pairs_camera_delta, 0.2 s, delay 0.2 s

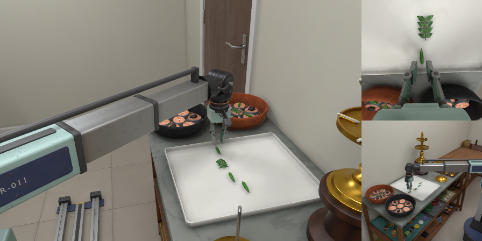R 137 68 1086, 3 87 49, -98 13 -17, 21. Base. Camera 647, -3 -87 -48

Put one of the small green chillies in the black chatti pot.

position x=+0 y=+13 z=+9 rotation rx=-0.2 ry=+0.4 rz=-0.1 | base forward=+0 left=+0 turn_left=+0.0
